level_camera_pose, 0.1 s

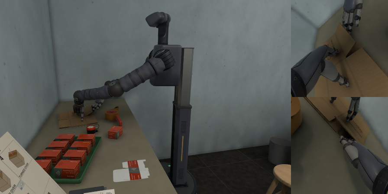R -361 515 1557, 12 99 9, -80 15 -58, 31, tips 55 104 74, 26 142 99, 5 157 98, -18 145 97, -40 123 85. L -469 498 1349, -3 100 5, 38 6 -92, 96, tips 13 12 123, 21 -106 124, 4 -105 125, -13 -107 122, -28 -104 102. Base. Camera 1320, 0 25 97, 100 -1 0
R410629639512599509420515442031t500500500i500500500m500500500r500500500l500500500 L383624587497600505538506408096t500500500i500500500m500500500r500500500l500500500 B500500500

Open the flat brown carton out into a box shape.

R410632639518598512421521443029i501502495m498494507l500502498 L384623585503599512545509411079t503480504m502507502
